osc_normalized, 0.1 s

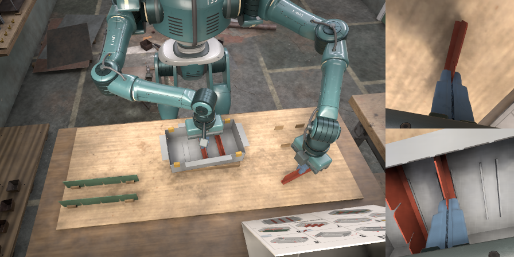R 476 -2 77, 0 0 -100, 10 -100 0, 0. L 586 304 51, 1 1 -100, 93 36 1, 0. Base. Camera 979 -67 833, -60 3 -80, 9 100 -2

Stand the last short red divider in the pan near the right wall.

[-0.001, 0.001, -0.008, 0.000, 0.000, 0.000, 1.00, 0.000, 0.000, 0.000, 0.000, 0.000, 0.000, 1.00, 0.000, 0.000, 0.000]
